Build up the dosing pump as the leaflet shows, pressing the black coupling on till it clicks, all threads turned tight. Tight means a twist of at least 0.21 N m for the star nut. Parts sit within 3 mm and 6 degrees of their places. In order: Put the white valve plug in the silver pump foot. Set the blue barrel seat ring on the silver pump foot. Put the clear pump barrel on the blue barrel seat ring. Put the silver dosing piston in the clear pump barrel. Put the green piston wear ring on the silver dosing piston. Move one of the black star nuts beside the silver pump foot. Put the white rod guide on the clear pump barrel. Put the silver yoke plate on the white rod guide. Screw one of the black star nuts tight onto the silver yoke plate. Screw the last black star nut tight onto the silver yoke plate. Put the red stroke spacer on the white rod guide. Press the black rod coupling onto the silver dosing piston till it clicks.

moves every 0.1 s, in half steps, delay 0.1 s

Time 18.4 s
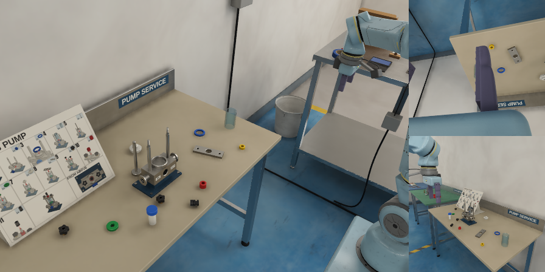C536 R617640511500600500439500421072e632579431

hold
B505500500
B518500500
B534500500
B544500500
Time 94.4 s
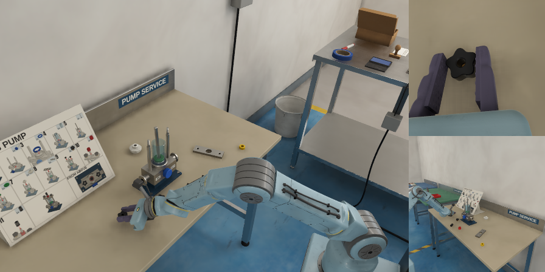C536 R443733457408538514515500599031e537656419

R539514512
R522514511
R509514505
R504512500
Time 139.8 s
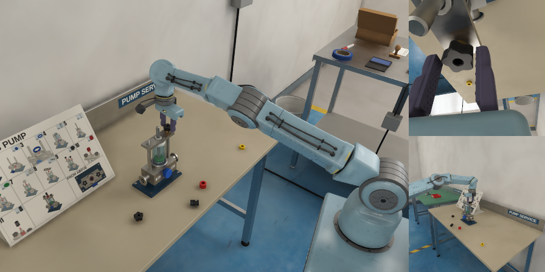C536 R471686516498600499421499561038e536634466

R494502485498394501500
R498502484498396501500
R500498485500408500500
R503500490500432500500
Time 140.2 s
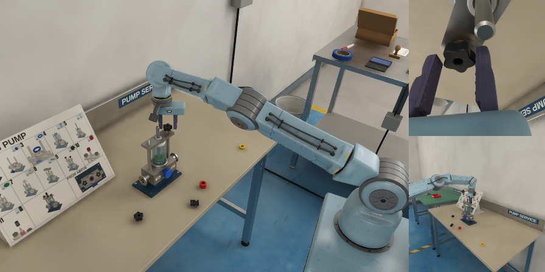C536 R470686513501600498401500488038e535635467

R504500494500460500488
hold
R503500503500512500500
R501500508500552500500
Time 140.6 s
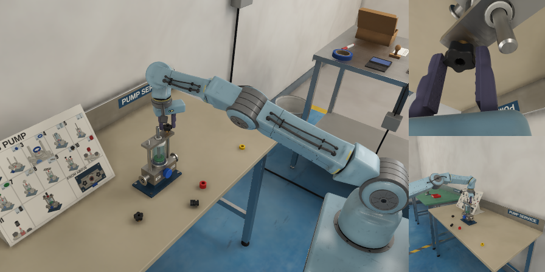C536 R470686512501600499407501463032e535633464

R501500513502584499500
R503500514502600499492
R505500513500606500500
R507500512500610500500
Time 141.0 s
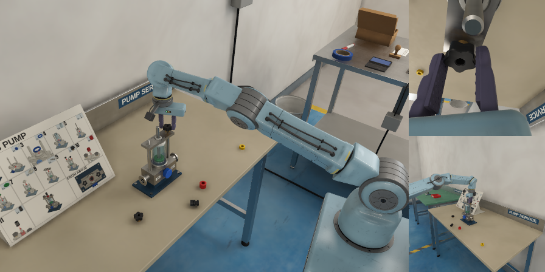C536 R470686514499600498403500526031e535634466

R511500511500612500500
R512500508500612500500
R513500505500612500500
R514500503500612500500
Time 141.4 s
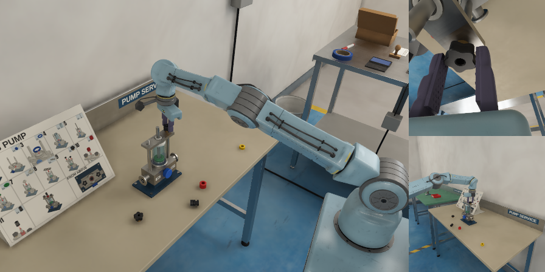C536 R472686517497600499454499589031e535632464

R515500500502614499500
R514500497502610499500
R513500495502610499500
R511500491502610499500
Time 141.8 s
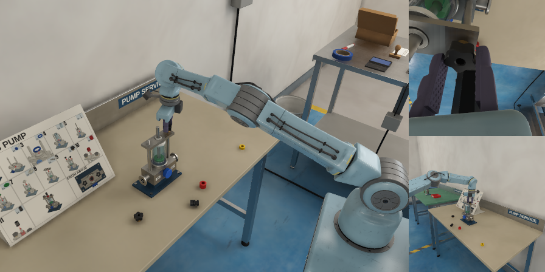C536 R476686517497600501535500594031e534628460

R509500490502608499500
R506500489502606499500
R504500488502602499500
R501500487502600499500
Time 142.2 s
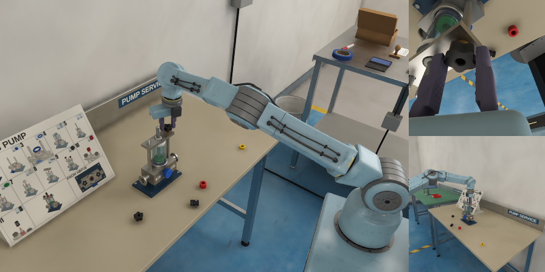C536 R478686515498600503587501549031e533626454

R499500487502598499500
R497500488502598499500
R495500489501596497500
R494500490499594498500
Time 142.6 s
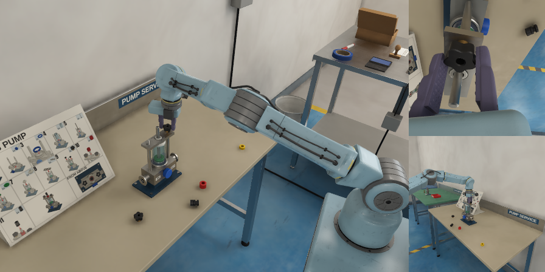C536 R478687512500600504595502468031e532626450

R491500493500592500500
R491500493500592500500
R490500496500590500500
R488500498499588498500
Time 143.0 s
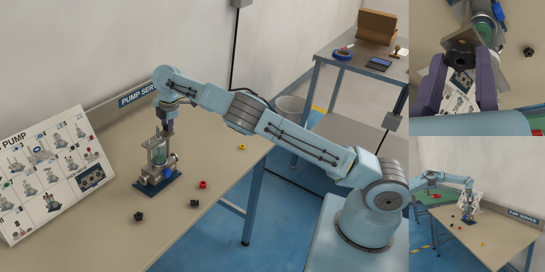C536 R476687510501600503553502415031e531628450

R489500500499584498500
R494500500500554500500
R498500501500522500500
hold
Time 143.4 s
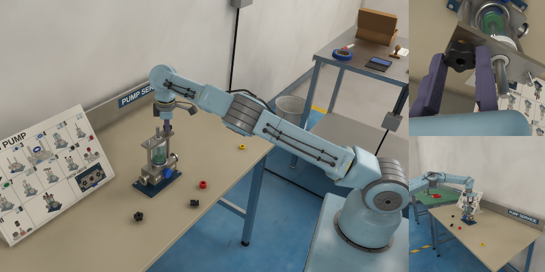C536 R474687509502600502507502400031e531630451

R501500502
R501500502500500500510
R500500500500500500507
R502500499500496500500
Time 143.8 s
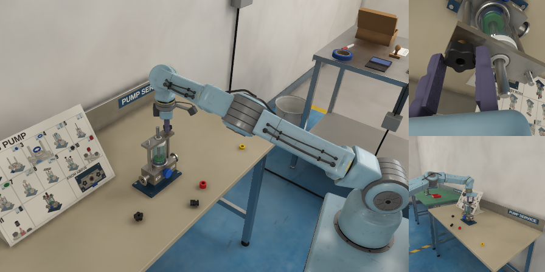C536 R474687509502600502506502400038e531630452

R506500500500466500500
R511500500500434500500
R512500502500416500500
R513500505500412500500
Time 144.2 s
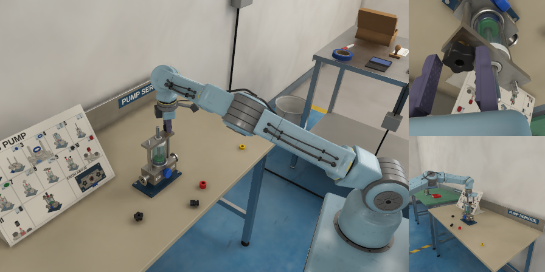C536 R476687509502600502537502407038e531629450

R512500508500408500500e510478503
R508500510500408500500e512478508
R507498512500408500500
R505500513500404500500
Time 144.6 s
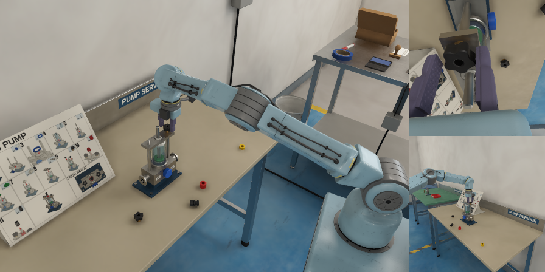C536 R478687511501600504588501452038e532625450

R503500514500402500500
R502500514500400500500
R498500516500398500500
R495500515498396501500
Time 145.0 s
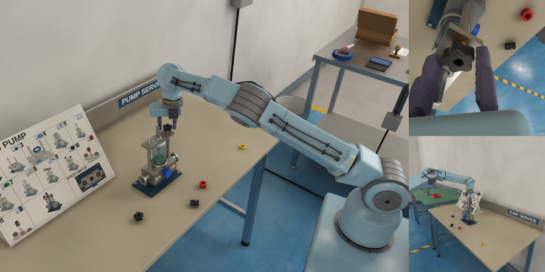C536 R478687514499600504597500523038e533624453

R493498514498394501500
R490500513500392500500
R485500511500390500500
R483500507500392500500
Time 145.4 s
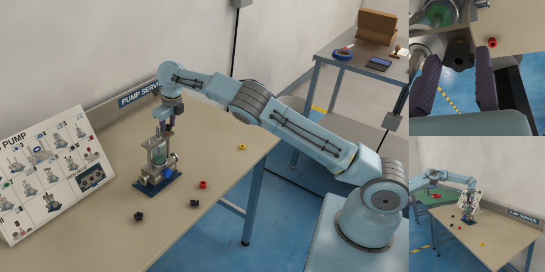C536 R476686517497600502551500586038e535625458

R485500506500392500500
R485500500499390498500
R484500498499392498500
R484502493498390501500
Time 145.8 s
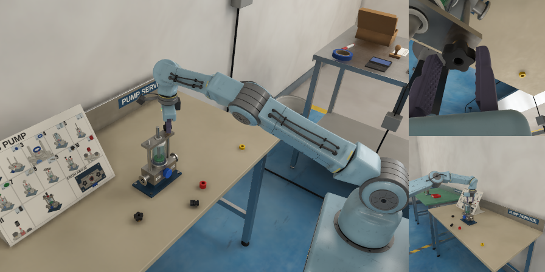C536 R473686518498600500472499596038e536629464

R485500491498392501500
R488500487500392500500
R490502487500392500500
R494500485500394500500
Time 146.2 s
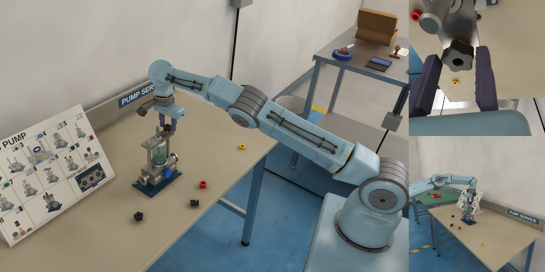C536 R470687516499600499416500555038e536634468

R498500486500400500500
R500500485500408500500
R503500490500432500500
R504500494500458500489
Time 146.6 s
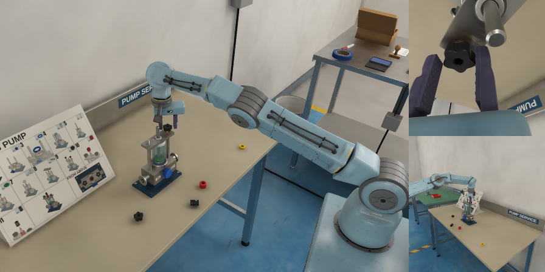C536 R470687513501600499403500476038e536634466

R503500497500480500500
R503500501500506500500
R503500507500550500500
R501500513500586500500
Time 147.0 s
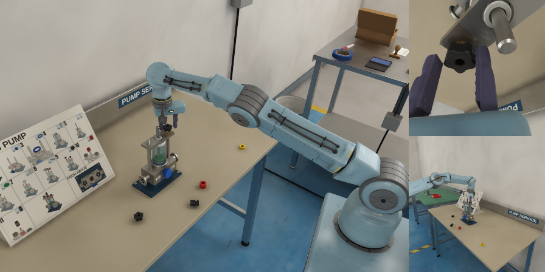C536 R470687512501600499406500466038e535632465

R502500516499602498500
R505500517499606498500
R509500516502610499500
R512500514502610499493
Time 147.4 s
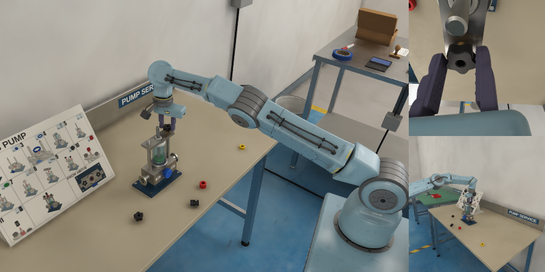C536 R470687515498600498410500543032e536634467

R515500511501612497504
R517500510501616497500
R519500505499616498500
R520500501500616500500
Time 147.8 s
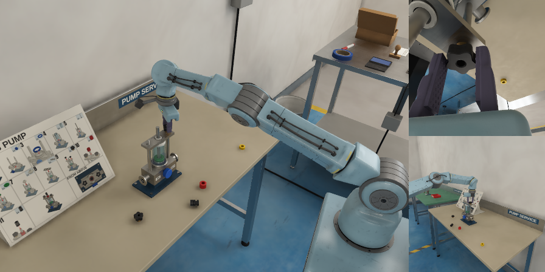C536 R473687517497600500472499596031e535631464

R518500497500612500500
R519500494499614498500
R516500491499614498500
R514500488499610498500
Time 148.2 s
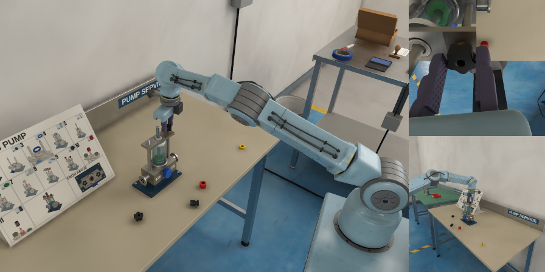C536 R476687517496600502552500585031e535627459

R510500487499598498500
R507500486499578498500
R504500490500558500500
R503500490500550500500
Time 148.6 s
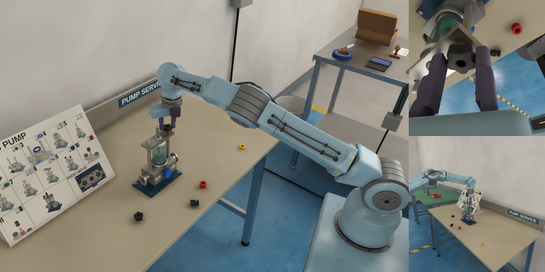C536 R478687515498600504593501536031e533625454

R501500491500548500500
R500500489499546498500
R501500491500542500500
R500500494500524500500
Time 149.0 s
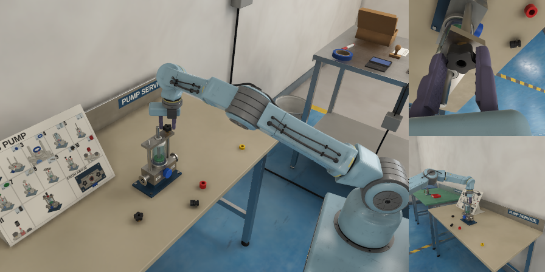C536 R478687514499600504600501502031e533625452

hold
R498500496
hold
R498500496500506500500
R498500494500520500500
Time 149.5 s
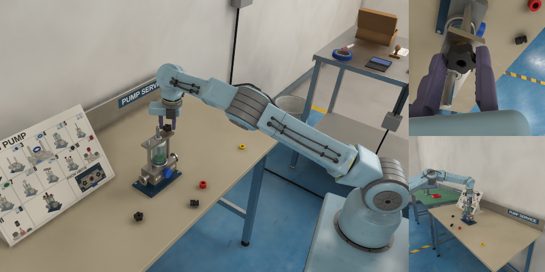C536 R478687513499600504600501496031e532625452

R497500493500532500500
R497500493500538500500
R497500493500538500500
R501500502500488500500
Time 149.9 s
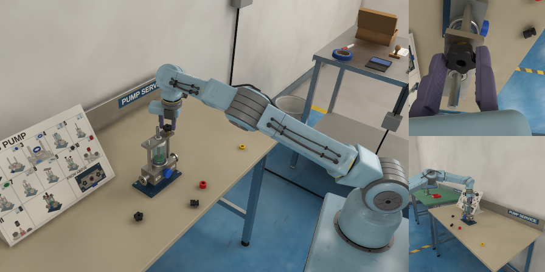C536 R478687513500600504597501477031e532625451

hold
hold
hold
hold
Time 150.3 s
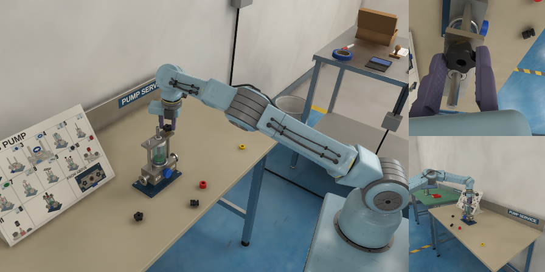C536 R478687513500600505598501482031e532625451

R499500498500508500500
R497500499500514500500
R497500499500512500500
hold
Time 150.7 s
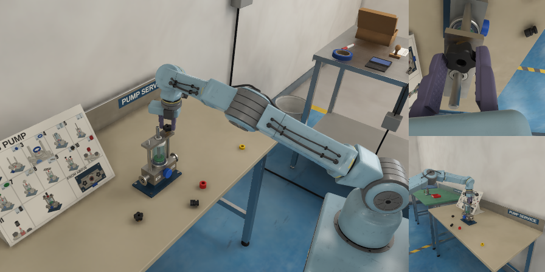C536 R478687513500600504597501477031e532626451

hold
R497500499500510500500
R498500496500518500500
R497500497501522502500
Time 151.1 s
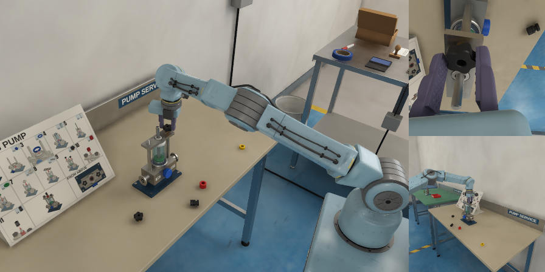C536 R478687512500600504596501472031e532626451

R496500495501522502500
R497500497
R497500497498506501500
hold
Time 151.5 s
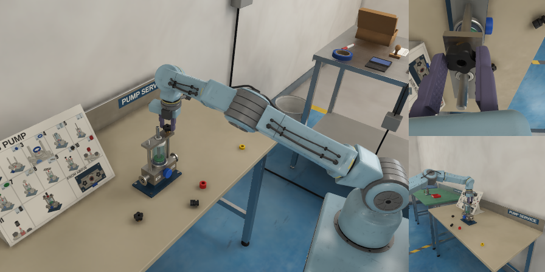C536 R478687512500600504592501461031e532626450

R497500499
R497500499501502502510
R497500499501502502508
hold
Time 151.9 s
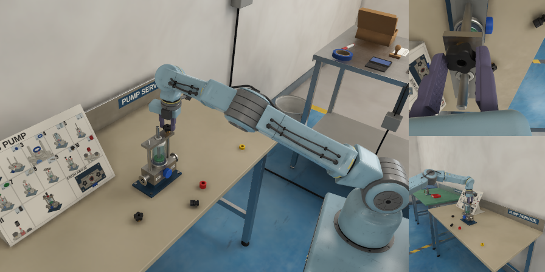C536 R478687512500600504592501461033e532626451

hold
R497498499
R500494500500498500500
R502484499
R504462498500494500500
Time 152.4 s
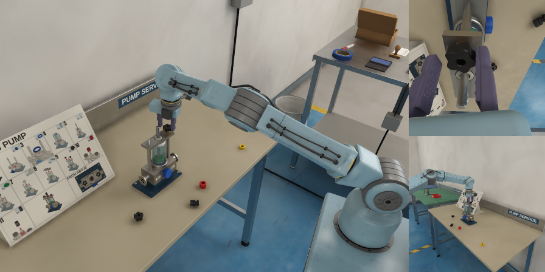C536 R478686512500600504592501461039e532626450

R502444495500486500500
R492440480500474500500
R479448459497466499500
R466468434497458499500
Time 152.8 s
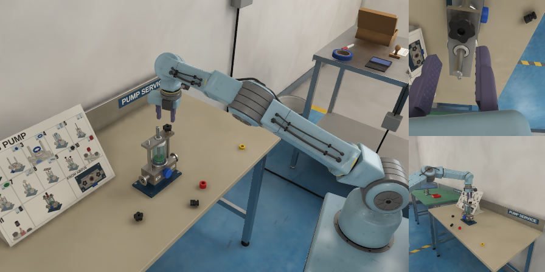C536 R477675509500600504597501474039e534620450

R458486418500454500500
R453498407500452500500
R452500403497452499507
R455510411497454499500
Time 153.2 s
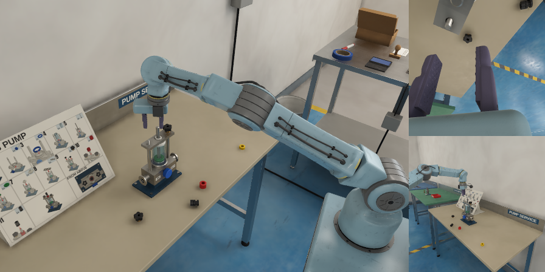C536 R468672491499600503600501508039e533618441

R458524420499454498500
R468548438500452500500
R477572453498452501500
R483590464497454499500
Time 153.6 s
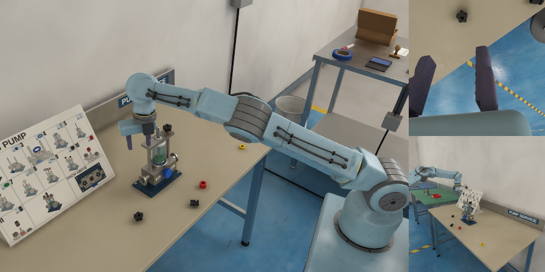C536 R461677476499600503592500538046e530621432

R485600469497454499500
R486604471498452501500
R487602473498452501500
R487604473500454500500
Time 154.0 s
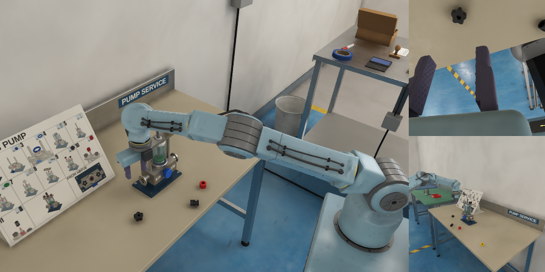C536 R457701468499600501570500571046e526630428

R488600475500454500500
R488592475498458501500
R489582479498464501500
R492564486498474501500
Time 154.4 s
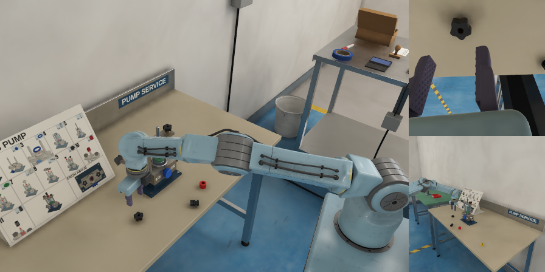C536 R454722462499600500543500590046e523643427

R496536491500486500500
R498516496500494500500
hold
hold
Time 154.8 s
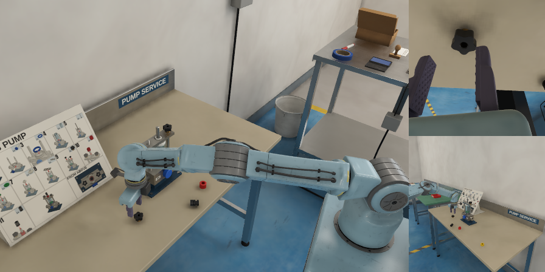C536 R453729461500600500534500594046e522650427

hold
R506512498
R509526496
R508536494
R507538495
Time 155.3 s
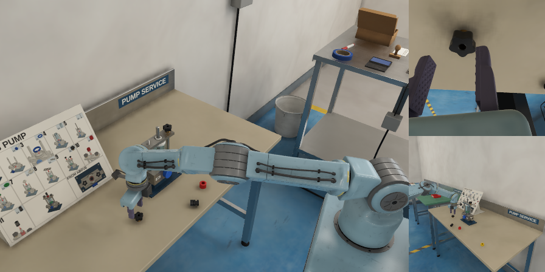C536 R454732460500600500534500594046e521651426

R503530497
R500518500500500500474
R500508500
R499502498
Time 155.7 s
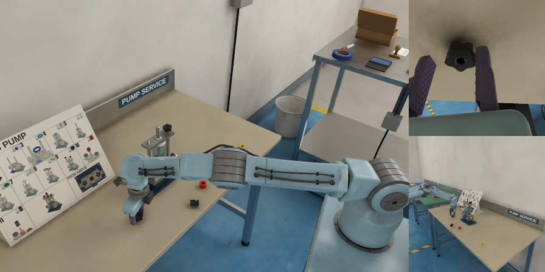C536 R455738460500600500534500594045e521655426

hold
hold
hold
hold
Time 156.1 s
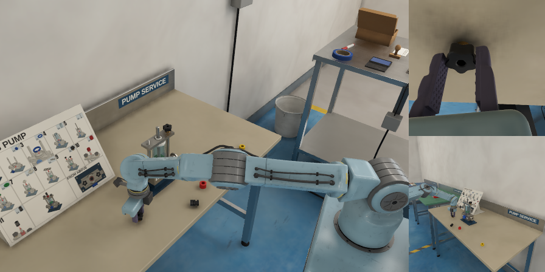C536 R455738459500600500534500594031e521655426

hold
R501490502
R502476506
R503452514500502500500
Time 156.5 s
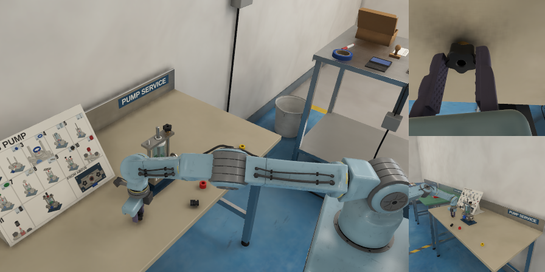C536 R455738460500600500534500594030e521655426

R505434522500506500500
R505416533500508500500
R508408540499508498500
R508408546499510498500
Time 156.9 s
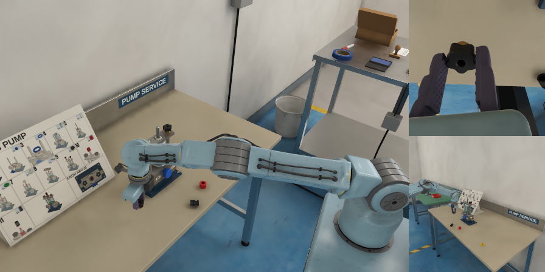C536 R456724464499600500537500593030e522645427

R508404551500512500500
R509402548500510500500
R509402548502510499500
R507404549502510499500
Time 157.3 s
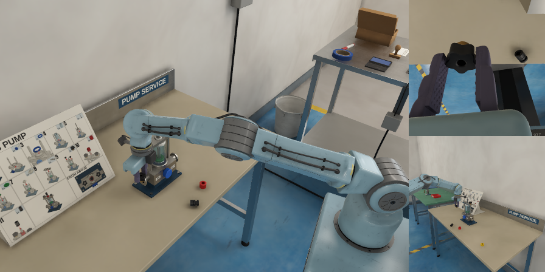C536 R458703474500600500544500590030e525635434

R507406549500510500500
R509412548500510500500
R510420550500510500500
R509448555500510500500
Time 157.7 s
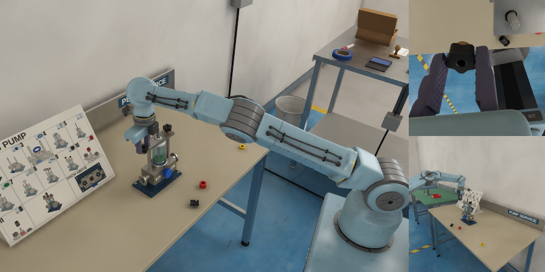C536 R459683485500600501551500586030e529628443

R509476555500510500500
R507502543
R504512526500502500500
R503510512
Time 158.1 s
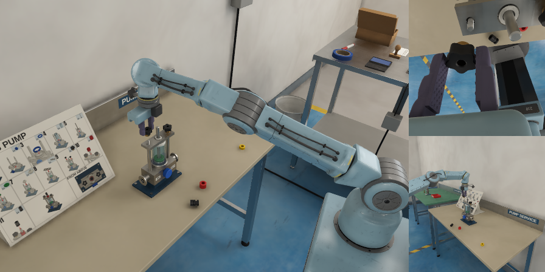C536 R461676496500600501556499583030e531631455

R502504504
hold
hold
hold
R500506500
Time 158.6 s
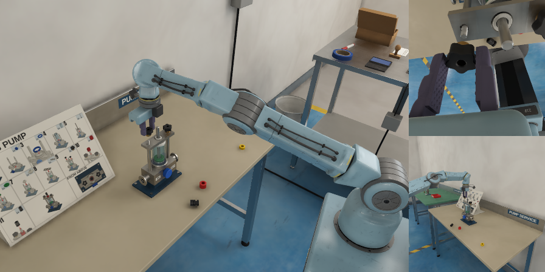C536 R462677497500600501556499583030e531632456

R498514501
R498522501
R500524500
R500520500
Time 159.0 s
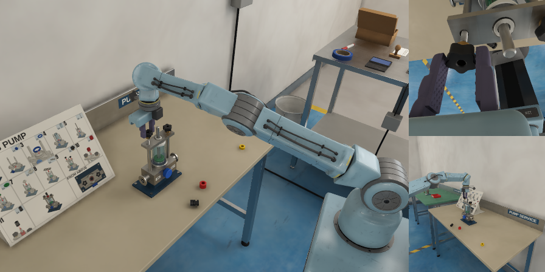C536 R461681497500600501556500583030e531633455

R500514500
R500512500
R500508500
R500504500
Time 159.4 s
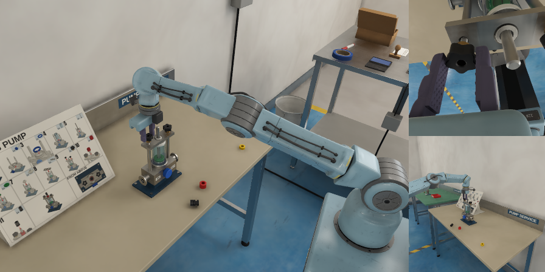C536 R461684497500600501556499583030e530633454

hold
hold
R500504500
R500508500498500501500
R500510500
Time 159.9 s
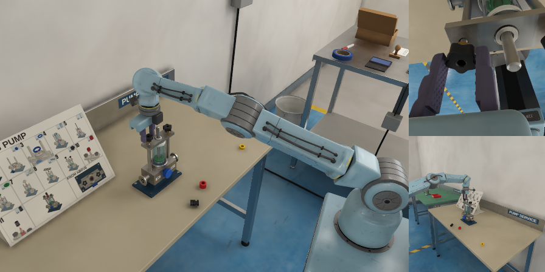C536 R461685497500600501556499583030e530633454

R502508499499508498500
R505506496499544498500
R507506491499582498500
R508506488501600497500
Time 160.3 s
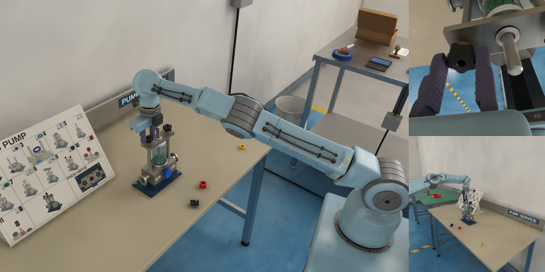C536 R462686497500600500567500574030e530633453

R505506487501602497500
R503506486501604497500
R500506485501604497500
R498506486500602496500
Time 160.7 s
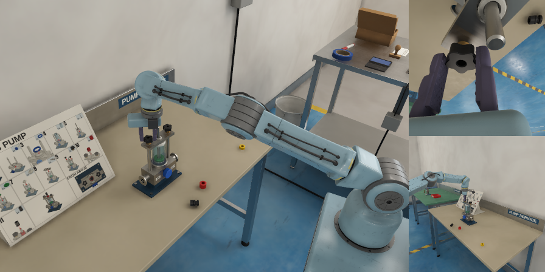C536 R463686495499600500600501509030e529630448

R495506487500598496500
R493506488500598496500
R491506489500596496500
R488506492498594496500
